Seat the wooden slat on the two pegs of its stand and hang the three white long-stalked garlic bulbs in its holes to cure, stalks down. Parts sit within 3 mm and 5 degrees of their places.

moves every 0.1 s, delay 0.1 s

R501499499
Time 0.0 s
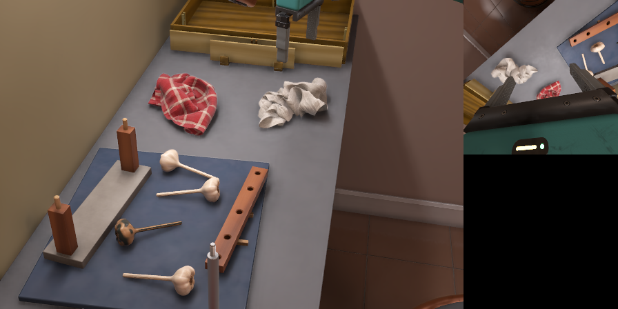C536 R531640537500600500445500417110

R499501496500498500500
R497504491499496500500
R492510481498489501500
R486518470496481502460
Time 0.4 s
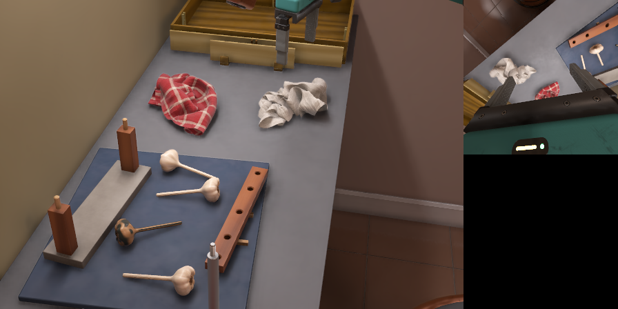C536 R530641534500600499449499414110

R480526459495472503460
R476532450494464505465
R474535446493459506500
R474537445492456508500
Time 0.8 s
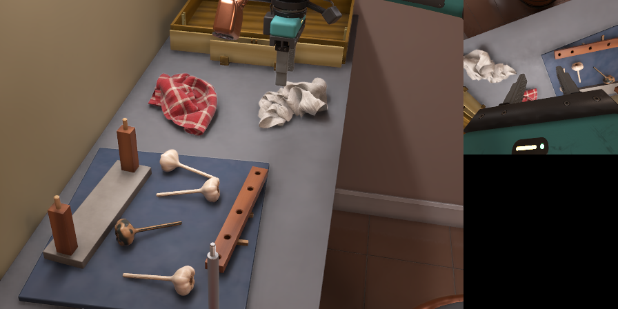C536 R522652519497600492485492401060

R474538446492455509500
R475538447492454510500
R476538449493453512500
R476538451493453513500
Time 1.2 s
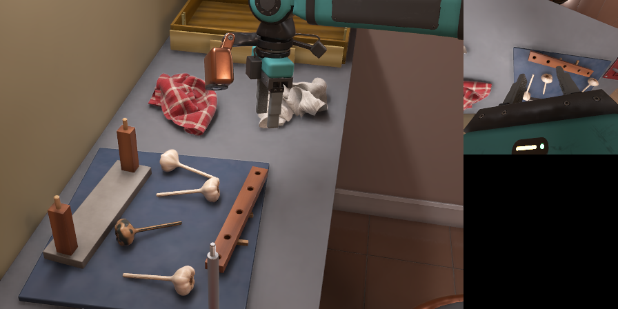C536 R513665501494598482539485409060

R478537454493453515500
R480537457493453516500
R484533464494458516500
R487528471496464514500
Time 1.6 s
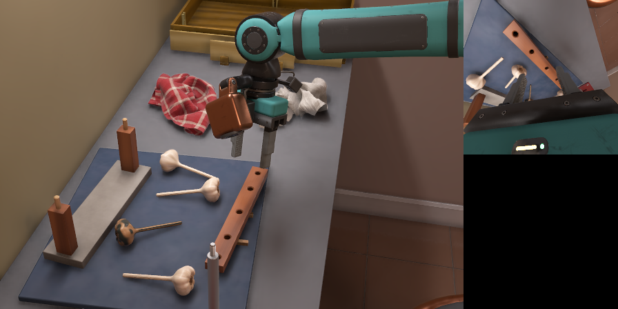C536 R506678487490595470583491445060

R492521481497474511500
R495514488498483508500
R499508494498491505500
R500503497499496502500
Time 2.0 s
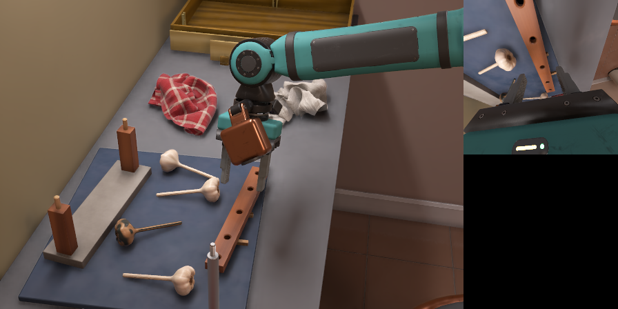C536 R503684481488593465594500467060

hold
R501499500
hold
hold
hold
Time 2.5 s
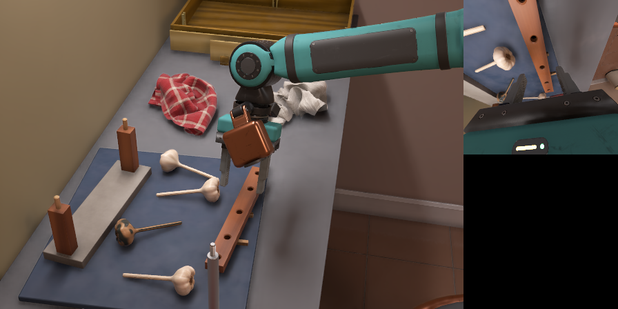C536 R503684481488593464595500468060

hold
R501498500
hold
R502498500
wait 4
R500502498
R500506496
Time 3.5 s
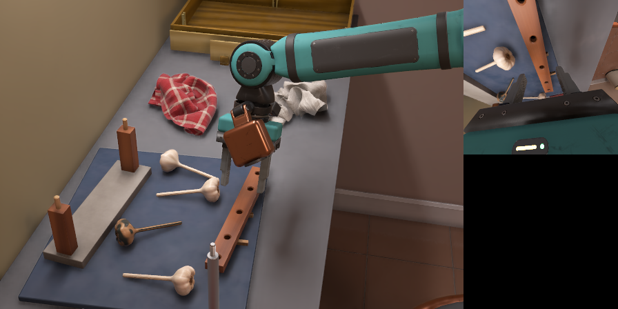C536 R503684481488593464595500468060

R500512493
R500517491
R500520490
R499519491
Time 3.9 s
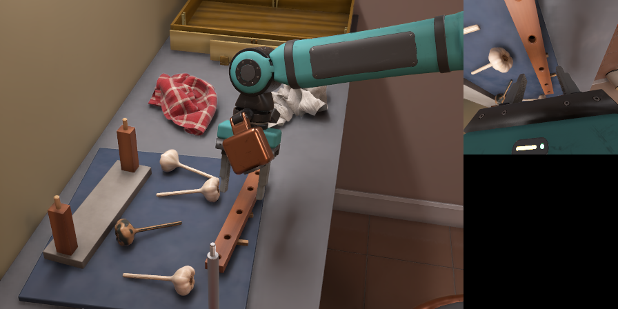C536 R503689479489593465595500468060

R499517493
R500513494
R500509496
R500506497
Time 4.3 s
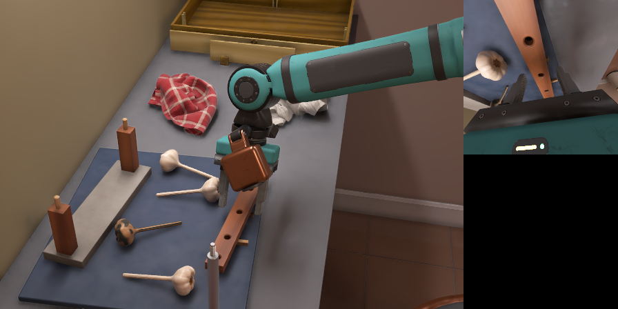C536 R502695477488593465595500468060

hold
hold
hold
R501499500500500500460
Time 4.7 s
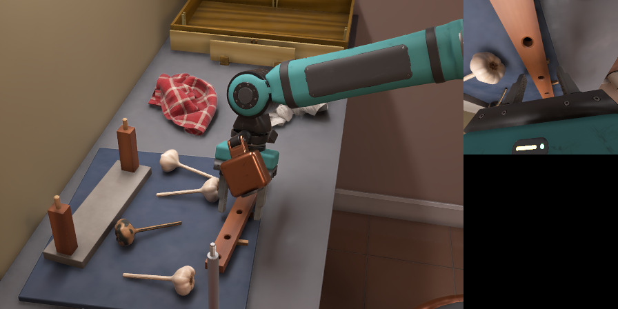C536 R502696476488593464595500468060

R501499500500500500460
R501499500500500500460
R501499500500500501490
R501499500500500501490
